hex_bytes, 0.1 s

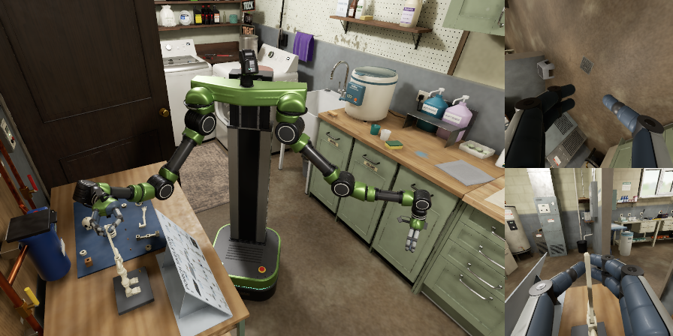R -474 719 690, 38 8 -92, -92 -3 -38, 2, tips 0 -11 145, 12 8 146, -12 7 146. L 758 1041 913, -26 78 -57, 55 60 57, 40, tips 0 29 146, 12 -28 147, -12 -28 147. Base. Camera 1069, 1 55 83, 100 -2 0

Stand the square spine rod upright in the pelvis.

7F1800804800800800FFF800800800800800800800800800800800800800800800AEB800800800800800800800800800800800800
